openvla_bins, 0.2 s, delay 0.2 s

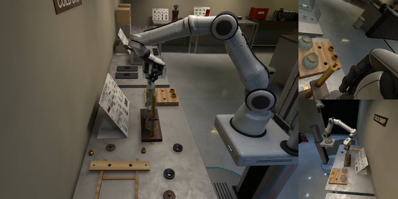R 11 -127 1182, -4 85 53, 72 -34 60, 1, tips 21 54 176, 33 76 178, 9 77 178, -14 61 80, -31 60 73. Base. Camera 840, 3 -85 -53

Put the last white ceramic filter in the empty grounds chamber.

128 128 129 128 128 128 0 128 129 128 128 128 128 128 128 128 128 128 128 128 128 128 128 128 128
